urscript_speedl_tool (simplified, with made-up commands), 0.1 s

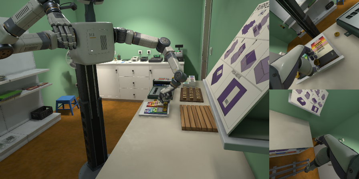R -283 35 775, 0 100 0, 64 0 -77, 96, tips 15 -12 123, 21 106 124, 4 106 125, -13 107 122, -28 104 102. L 211 496 1270, 0 100 1, 98 0 -22, 28, tips 16 -25 124, 24 -67 125, 6 -68 125, -10 -43 56, -22 -41 51. Base. Camera 559, -1 29 96, 100 5 0

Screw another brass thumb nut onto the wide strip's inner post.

right: speedl(in_tool([0.000, 0.000, 0.000, 0.00, 0.00, 0.00]), a=5)
right: rq_move(0)
right: set_thumb([0.000, 0.000, 0.000])
right: set_index([0.000, 0.000, 0.000])
right: set_middle([0.000, 0.000, 0.000])
right: set_ring([0.000, 0.000, 0.000])
right: set_little([0.000, 0.000, 0.000])
left: speedl(in_tool([0.000, 0.000, 0.000, -0.02, 0.00, -2.14]), a=5)
left: rq_move(178)
left: set_thumb([0.000, 0.000, 0.000])
left: set_index([0.000, 0.000, 0.000])
left: set_middle([0.000, 0.000, 0.000])
left: set_ring([0.000, 0.010, 0.026])
left: set_little([-0.002, 0.012, 0.032])
set_base([0.000, 0.000, 0.00])
